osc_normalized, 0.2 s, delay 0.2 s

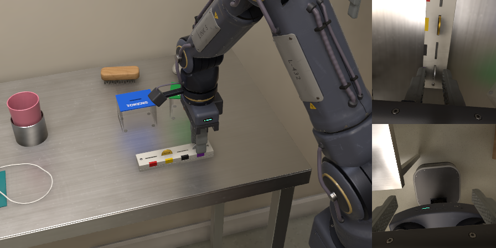R 377 6 300, 0 0 -100, 0 -100 0, 110. L 389 363 33, 0 0 -100, 100 0 0, 24. Camera -399 620 782, 73 -21 -64, -28 -96 0

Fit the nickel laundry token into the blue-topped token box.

[0.000, 0.000, 0.000, 0.000, 0.000, 0.000, -1.00, 0.000, 0.000, 0.000, 0.000, 0.000, 0.000, 1.00]
